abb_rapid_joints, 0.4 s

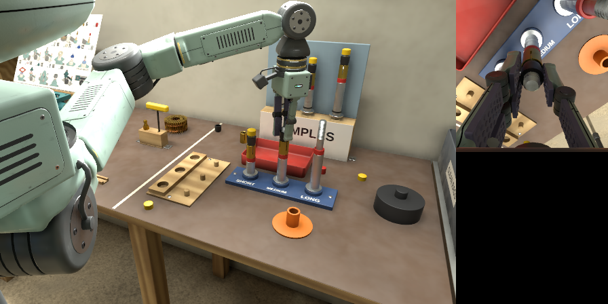R joints -29 103 77 86 78 104 168, 754 -140 924, 0 1 -100, -73 -68 -1, 22. Torso joints 572. Base. Camera 66 -329 1236, 79 39 -47, 44 -90 -1
MoveAbsJ [-29.3,103.0,77.3,85.9,77.9,103.6,167.9], vmax, fine, tool0;
g_MoveTo 21.8;
Set_torso [571.8];
Set_base [0.0,0.0,0.0];

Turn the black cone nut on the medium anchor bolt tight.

MoveAbsJ [-29.6,104.5,78.8,85.7,76.2,102.3,142.2], vmax, fine, tool0;
g_MoveTo 32.0;
